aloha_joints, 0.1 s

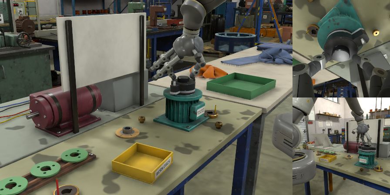R joints 2 25 34 103 -50 51 -47, 628 216 201, 34 -3 -94, 9 100 0, 57, tips 0 -41 176, 30 125 157, 0 39 178, -30 125 157. Torso joints 720. Camera -474 720 495, 91 -29 -31, -30 -95 1
[0.035, 0.430, 0.593, 1.803, -0.866, 0.893, -0.823, 0.37, 0.000, -0.041, 0.176, 0.030, 0.125, 0.157, 0.000, 0.039, 0.178, -0.030, 0.125, 0.157, 0.720]

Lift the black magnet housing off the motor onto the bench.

[0.036, 0.431, 0.590, 1.820, -0.870, 0.867, -0.807, 0.37, 0.000, -0.041, 0.176, 0.030, 0.124, 0.157, 0.000, 0.039, 0.178, -0.030, 0.124, 0.157, 0.720]
